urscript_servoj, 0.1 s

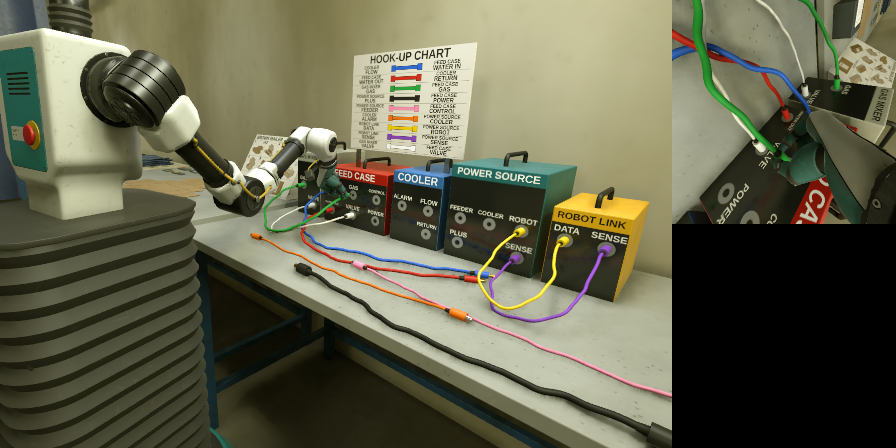R joints 46 -7 77 3 -79 -90, 687 -182 120, 57 -45 -68, 29 89 -34, 3, tips 14 34 124, 16 59 125, 7 45 62, -10 44 55, -22 42 50. Torso joints 319. Base. Camera -378 -811 377, 82 50 -28, 53 -85 3
servoj([0.7994, -0.1303, 1.3374, 0.0486, -1.3798, -1.5732])
rq_move(247)
set_thumb([0.014, 0.034, 0.124])
set_index([0.016, 0.059, 0.125])
set_middle([0.007, 0.045, 0.062])
set_ring([-0.010, 0.044, 0.055])
set_little([-0.022, 0.042, 0.050])
set_torso([0.319])
set_base([0.000, 0.000, 0.0000])

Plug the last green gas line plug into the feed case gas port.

servoj([0.8577, -0.1357, 1.2346, 0.0087, -1.3748, -1.4986])
rq_move(255)
set_thumb([0.015, 0.051, 0.119])
set_index([0.019, 0.043, 0.119])
set_middle([0.007, 0.045, 0.063])
set_base([0.000, 0.000, -0.0002])
